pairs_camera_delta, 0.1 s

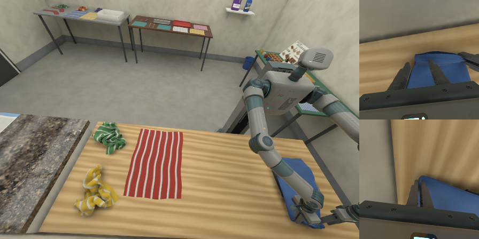R 708 607 798, 16 83 53, 2 -54 84, 6. L 859 611 787, -19 73 65, -98 -16 -9, 57. Base. Camera 1752, 11 -63 -77

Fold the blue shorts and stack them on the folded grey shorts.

R: position x=+0 y=+0 z=+0 grip=-1 | L: position x=-3 y=+12 z=+14 rotation rx=+0.2 ry=+0.4 rz=-0.2 | base forward=+0 left=+0 turn_left=+0.0
